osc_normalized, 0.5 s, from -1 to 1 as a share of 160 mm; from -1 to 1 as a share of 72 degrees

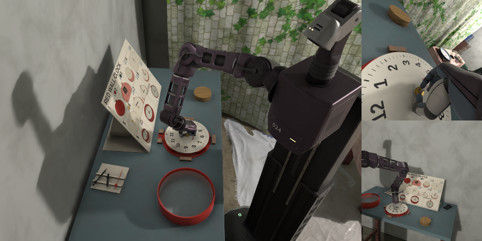R 168 -418 27, 0 0 -100, -100 10 0, 7, tips 14 24 91, 15 51 92, 5 37 60, -8 34 54, -18 33 48. Base. Camera 756 319 1092, -42 -56 -72, -81 59 1

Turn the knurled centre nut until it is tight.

[0.015, 0.005, -0.004, -0.004, 0.000, -0.570, 1.00, 0.000, 0.000, 0.000, 0.000, 0.000, 0.000, 0.000, 0.000, 0.000, 0.000, 0.000, 0.000, 0.000, 0.000, 0.000, 0.000, 0.000, 0.000]
